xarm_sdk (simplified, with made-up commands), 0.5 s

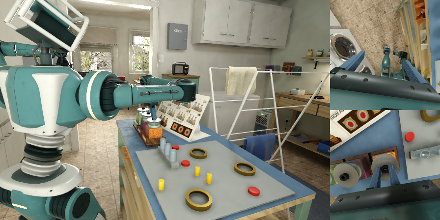R 435 -287 157, 11 -17 -98, -82 -58 0, 21. L 352 221 288, 0 0 -100, 0 -100 0, 110. Base. Camera -549 -591 469, 94 23 -25, 25 -97 3
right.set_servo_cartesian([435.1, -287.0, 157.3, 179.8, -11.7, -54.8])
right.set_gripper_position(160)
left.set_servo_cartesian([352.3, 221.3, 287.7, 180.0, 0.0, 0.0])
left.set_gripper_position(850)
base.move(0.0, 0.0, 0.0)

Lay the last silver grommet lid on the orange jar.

right.set_servo_cartesian([434.9, -287.1, 158.3, 179.8, -11.7, -54.8])
right.set_gripper_position(496)
left.set_servo_cartesian([352.2, 221.3, 287.7, 180.0, 0.0, 0.0])
